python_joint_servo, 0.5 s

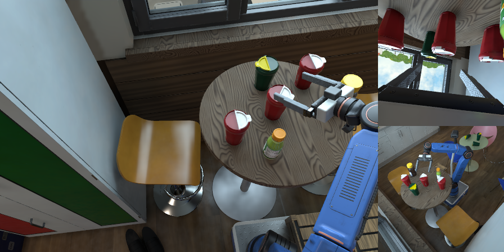R joints 127 -23 98 65 76 -68, 238 -515 1219, 49 -80 -34, 85 52 1, 127. Camera 593 4 1907, 0 -52 -86, -99 10 -7
arm.servo_j([2.211, -0.396, 1.708, 1.126, 1.319, -1.180])
arm.gripper.move(0.127)

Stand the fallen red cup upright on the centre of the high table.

arm.servo_j([2.179, -0.346, 1.514, 0.955, 1.417, -1.012])
